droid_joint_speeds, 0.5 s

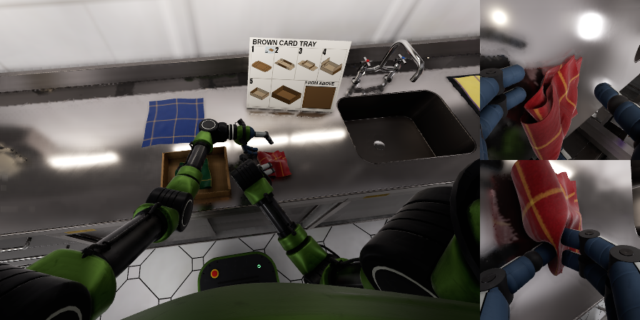R joints -29 -10 114 -13 -90 100, 453 -172 50, 42 -67 -61, 0 -67 74, 1, tips 0 -11 145, 12 7 146, -12 6 146. L joints -20 29 50 88 -75 85, 565 -174 48, -13 -70 -70, 0 -71 71, 65, tips 0 42 146, 12 -40 146, -12 -40 147. Torso joints 725. Base. Camera 99 -10 813, 48 -7 -88, -15 -99 0

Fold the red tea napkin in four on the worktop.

[0.00, 0.00, 0.00, 0.00, 0.00, 0.00, 1.00, 0.000, 0.000, 0.000, 0.000, 0.000, 0.000, 0.000, 0.000, 0.000, -0.01, 0.04, 0.01, -0.10, -0.01, 0.12, 0.48, 0.000, 0.000, 0.000, 0.000, 0.000, 0.000, 0.000, 0.000, 0.000, 0.000, 0.000, 0.000, 0.000]
